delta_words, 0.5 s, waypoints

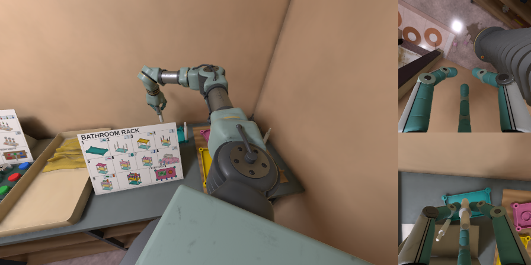R -229 452 679, -8 93 35, 95 18 -25, 18, tips 0 -16 146, 15 9 146, -14 8 146. L -380 318 -274, 0 100 0, 39 0 92, 34, tips 0 25 146, 21 -12 147, -21 -12 147. Base. Head -67 43. Camera 679, 0 68 73, 100 0 0

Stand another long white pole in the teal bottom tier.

R left 98 down 53 near 12 ccw 9 close 15t500508496i489493494m513493493 L right 0 tipaway 0t500500500i500500500m500500500 B500500500
